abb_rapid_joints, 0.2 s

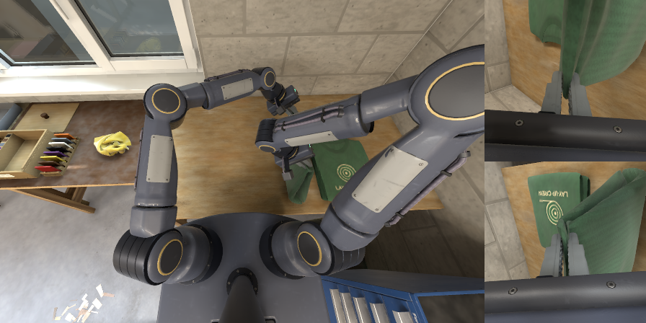R joints -9 26 22 127 -57 85 70, 314 -236 1051, -1 -67 -74, 0 74 -67, 6. L joints -13 71 44 59 -30 48 -136, 542 -238 1052, 0 -67 -74, 0 74 -67, 7. Torso joints 588. Base. Head -2 61. Camera 39 -4 1584, 48 -2 -88, -4 -100 0
T_ROB_R: MoveAbsJ [-9.1,25.8,22.1,127.4,-56.9,85.1,69.7], vmax, fine, tool0;
T_ROB_R: g_MoveTo 6.4;
T_ROB_L: MoveAbsJ [-12.6,71.4,44.0,59.5,-29.5,47.8,-135.7], vmax, fine, tool0;
T_ROB_L: g_MoveTo 7.4;
Set_torso [588.5];
Set_base [0.0,0.0,0.0];
Set_head [-2.4,60.9];

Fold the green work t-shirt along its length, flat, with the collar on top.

T_ROB_R: MoveAbsJ [-10.0,31.1,23.6,126.9,-57.5,84.4,75.4], vmax, fine, tool0;
T_ROB_R: g_MoveTo 5.4;
T_ROB_L: MoveAbsJ [-9.4,71.2,43.9,63.0,-29.9,46.2,-137.3], vmax, fine, tool0;
T_ROB_L: g_MoveTo 5.8;
Set_base [0.0,0.1,0.0];
Set_head [-2.5,60.9];
